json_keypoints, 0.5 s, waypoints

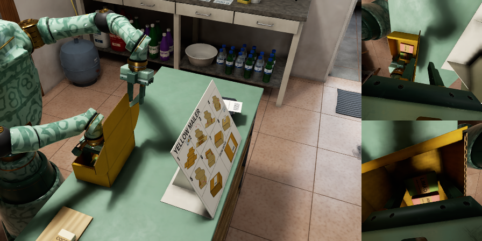R 499 2 28, 0 0 -100, -100 -4 0, 87. L 577 170 239, 1 -24 -97, 100 3 0, 33. Base. Camera 1102 -639 950, -30 70 -65, 92 40 1
{"right": {"points": [498.7, 2.0, 148.3, 552.3, 4.3, 28.3, 445.0, -0.2, 28.4]}, "left": {"points": [575.8, 199.6, 355.7, 603.4, 171.1, 239.3, 550.0, 169.4, 239.3]}, "base": [0.0, 0.0, 0.000]}

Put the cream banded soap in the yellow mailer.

{"right": {"points": [488.4, -10.8, 235.5, 542.0, -10.2, 115.5, 434.6, -12.1, 115.6]}, "left": {"points": [575.5, 199.5, 355.9, 603.1, 171.0, 239.6, 549.7, 169.4, 239.6]}, "base": [0.0, 0.1, 0.000]}
